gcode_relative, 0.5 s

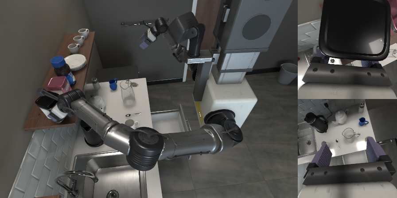R 388 -500 1485, 74 0 -67, 0 -100 0, 90. L 746 118 1535, 68 -29 -67, -40 -92 0, 73. Base. Camera 327 599 2120, 3 -67 -74, -100 1 -5

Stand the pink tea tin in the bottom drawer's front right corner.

T1 G91 G1 X36.2 Y61.2 Z16.0 A-0.5 B-0.3 C1.0 S90.0
T2 G91 G1 X-89.7 Y29.2 Z6.2 A-0.3 B-0.4 C-2.4 S63.3
